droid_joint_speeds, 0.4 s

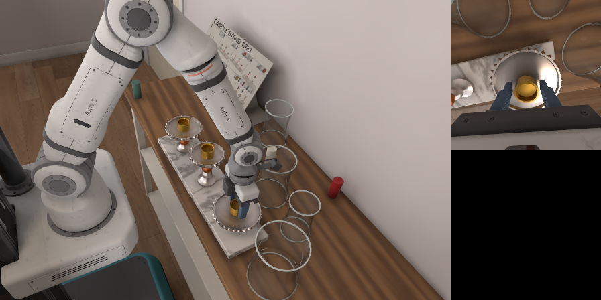R joints 20 25 129 0 27 166, 436 -137 110, 0 0 -100, -9 -100 0, 50. Torso joints 480. Base. Camera 117 -595 865, 36 62 -70, 89 -45 6

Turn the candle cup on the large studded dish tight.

[0.00, 0.00, 0.01, 0.01, -0.01, -0.94, 0.54, 0.000, 0.000, 0.000, 0.000]
